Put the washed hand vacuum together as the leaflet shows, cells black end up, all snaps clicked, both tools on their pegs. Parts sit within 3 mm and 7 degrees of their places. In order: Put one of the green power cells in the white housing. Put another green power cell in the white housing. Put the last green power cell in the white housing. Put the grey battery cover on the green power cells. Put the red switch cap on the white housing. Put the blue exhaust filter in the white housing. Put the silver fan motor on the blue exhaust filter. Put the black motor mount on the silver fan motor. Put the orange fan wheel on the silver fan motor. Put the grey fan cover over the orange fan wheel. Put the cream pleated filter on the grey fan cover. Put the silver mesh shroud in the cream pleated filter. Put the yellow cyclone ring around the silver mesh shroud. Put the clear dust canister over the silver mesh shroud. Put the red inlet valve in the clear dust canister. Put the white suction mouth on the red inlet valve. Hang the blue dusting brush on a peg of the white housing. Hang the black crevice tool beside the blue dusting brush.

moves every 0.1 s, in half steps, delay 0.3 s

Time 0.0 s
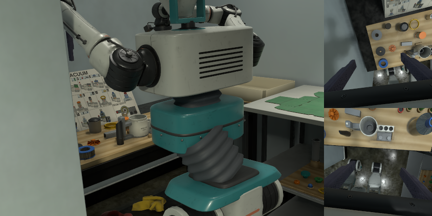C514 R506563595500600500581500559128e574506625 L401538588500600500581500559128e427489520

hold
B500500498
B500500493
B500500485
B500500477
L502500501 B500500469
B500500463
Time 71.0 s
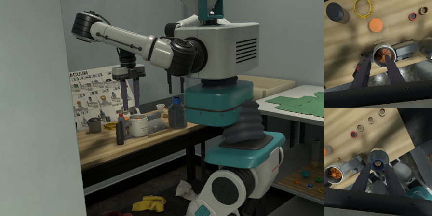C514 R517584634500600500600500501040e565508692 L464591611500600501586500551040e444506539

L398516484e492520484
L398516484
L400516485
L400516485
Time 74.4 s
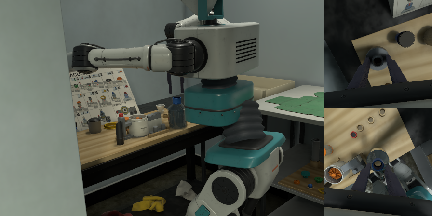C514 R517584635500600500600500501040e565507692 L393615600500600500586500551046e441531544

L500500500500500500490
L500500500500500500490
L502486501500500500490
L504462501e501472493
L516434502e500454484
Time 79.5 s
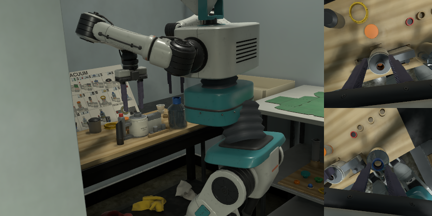C514 R517584635500600500600500501040e565507692 L467596621500600500586500551060e447508553

L478534528e504524524
L489532514e502518514
L496518505
hold
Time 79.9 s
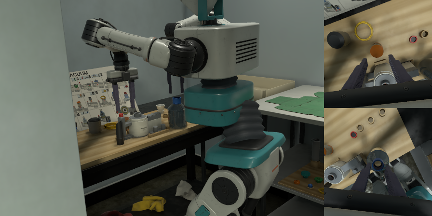C514 R517584635500600500600500501040e565507692 L459601632501600499586500551060e449514561

L500500500
hold
L500504500
L500516500
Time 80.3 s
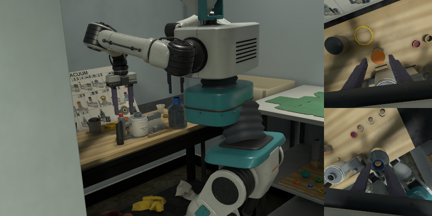C514 R517584635500600500600500501040e565507692 L458604633500600500586500551060e449515562

L500532500
L500540500
L500542500
L500536500
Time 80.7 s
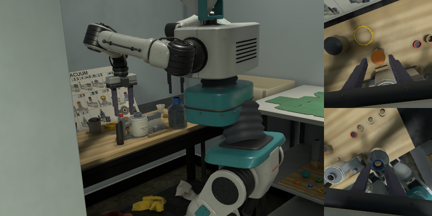C514 R517584634500600500600500501040e565507692 L458606633500600500586500551060e449516562

L500524500
L500512500
L500504500
hold
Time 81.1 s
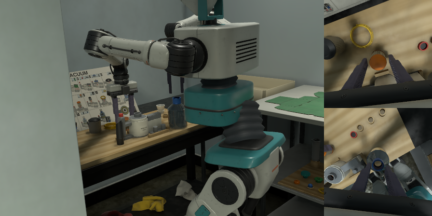C514 R517584635500600500600500501040e565507692 L458615633500600500586500551060e449522564

hold
L500500500500500500460
L500500500500500500460
L500500500500500500460
L500500500500500500460
L500500500500500500490
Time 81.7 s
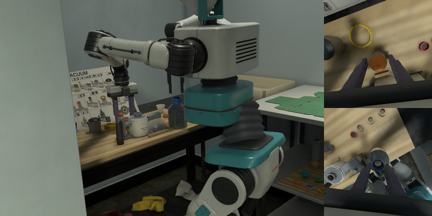C514 R517584635500600500600500501040e565507692 L458616633500600500586500551060e449522564

L500500500500500500490
L500486500500500500490
L500462500e502474494
L502434497e503458490
L507412491e502452481
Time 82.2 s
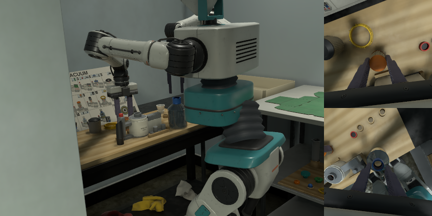C514 R517584635500600500600500501040e565507692 L458615633500600500586500551044e449521563

L511400486e503448474
L516396480e503446470
L527408465e502448461
L542430444e500454452
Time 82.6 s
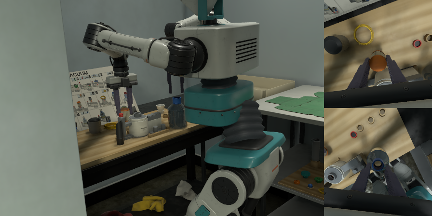C514 R517584635500600500600500501040e565508692 L459599632500600501586500551044e449511559

L552460434e496464446
L553488432e495478451
L544510443e494492465
L530526462e494504482
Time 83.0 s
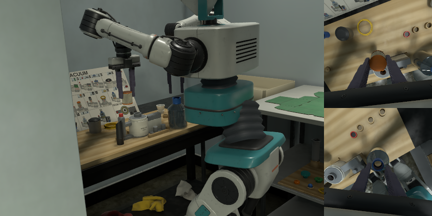C514 R517584635500600500600500501040e565507692 L466582623499600501586500551044e449501549

L515524481e495506493
L505514494
hold
hold
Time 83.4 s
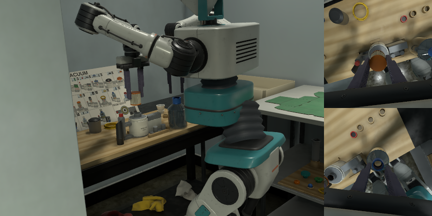C514 R517584634500600500600500501040e565507692 L474584612500600500586500551044e448500544

hold
L500516500
L500532500
L500532500
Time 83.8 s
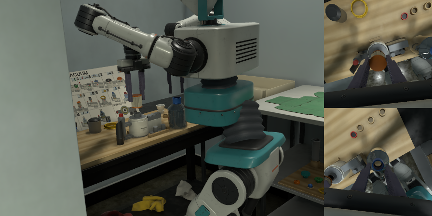C514 R517584635500600500600500501040e565507692 L474585612500600500586500551044e448500544

L499524502
L500520500
L500520500
L500520500
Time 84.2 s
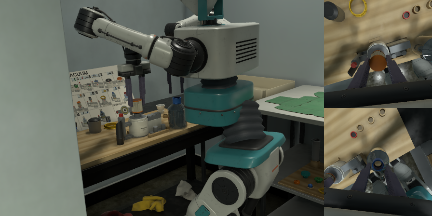C514 R517584635500600500600500501040e565507692 L474591612500600500586500551044e447503545

L500516500
L500510500
hold
hold
